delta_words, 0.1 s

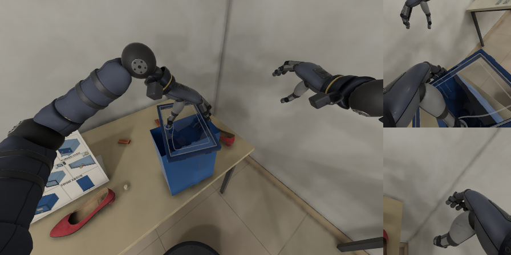R 300 242 436, -17 76 62, -19 -65 74, 79, tips 15 0 124, 21 94 125, 4 94 126, -13 94 122, -28 95 107. L -3 311 335, 5 100 -4, -96 3 -28, 96, tips 15 21 118, 21 -106 124, 4 -105 125, -12 -105 122, -27 -99 105. Base. Head 0 45. Camera 695, 0 71 71, 100 0 0

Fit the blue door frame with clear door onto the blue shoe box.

R left 1 up 1 near 1 tipaway 0 close 1t500500500i500500500m500500500r500500500l500500500 L left 1 up 1 near 1 tipaway 0t499494502i500505502m500503500r500503501l500499499 B500500500 E500500
